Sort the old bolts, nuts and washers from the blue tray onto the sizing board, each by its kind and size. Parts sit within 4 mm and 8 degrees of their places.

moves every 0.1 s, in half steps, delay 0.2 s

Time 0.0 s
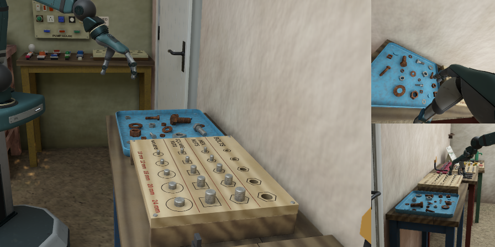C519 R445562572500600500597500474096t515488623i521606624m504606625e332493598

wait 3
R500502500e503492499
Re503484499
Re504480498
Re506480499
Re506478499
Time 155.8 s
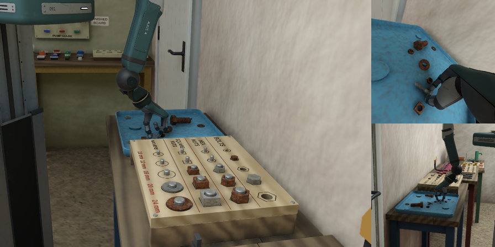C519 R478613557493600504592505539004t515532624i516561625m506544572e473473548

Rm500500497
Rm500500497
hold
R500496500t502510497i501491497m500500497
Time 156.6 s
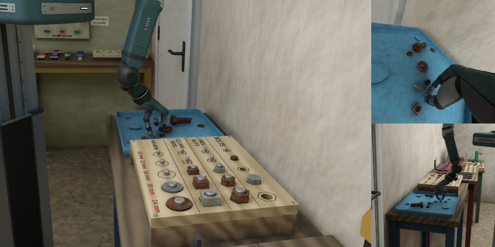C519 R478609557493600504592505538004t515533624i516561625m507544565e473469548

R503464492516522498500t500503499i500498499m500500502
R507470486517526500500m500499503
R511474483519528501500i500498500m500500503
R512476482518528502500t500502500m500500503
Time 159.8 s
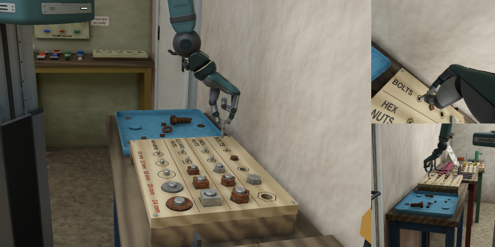C519 R532577498500599487600501509004t515533624i515561625m507545563e477440501

hold
hold
hold
R500500500504506498500
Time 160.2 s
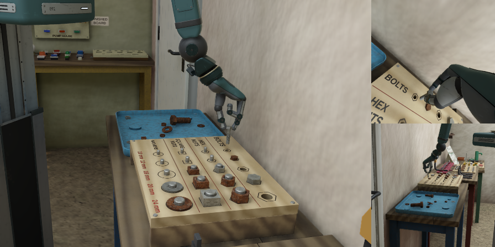C519 R535580495500599484599502510004t515533624i515561625m507545563e478443500

R500500500508512498500
R501498498513518499500
R502498497516522498500
R499498497517524497500
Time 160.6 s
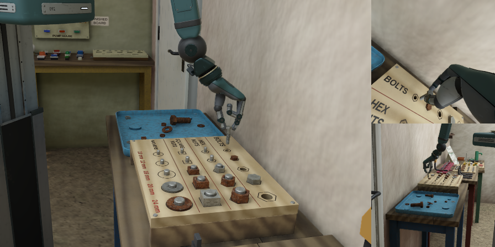C519 R534580495500599487600501506004t515533624i515561625m507545563e478444499

R499498497517522497500
R501498498511518498500
R501500498508512498500
hold
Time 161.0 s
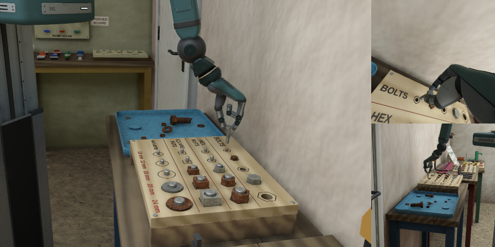C519 R535579495501600499599499489004t515533624i515561625m507545563e478443498

R498500499
hold
hold
R500512500
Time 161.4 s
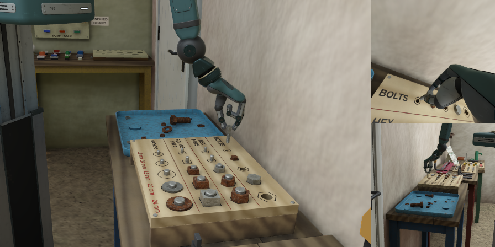C519 R535580495501600502599499484004t515533624i515561625m507545563e478444498

R498524499498498499500
R498526499
R500522500
R500518500
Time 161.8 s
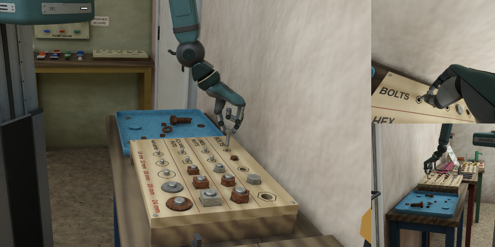C519 R535583495501600502599499485004t515533624i515561625m507545563e478446498

R500514500
hold
hold
R500500500
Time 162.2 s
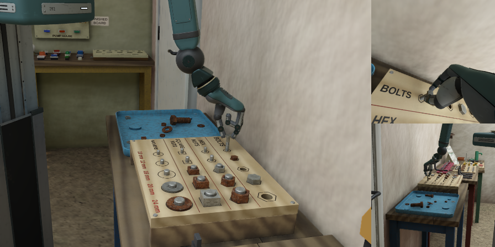C519 R535586495502600502599499485004t515533624i515561625m507545563e479450498

hold
R500502500
R500514500
R498526499t499507498
R498530499503504499500
R501528498506506499500
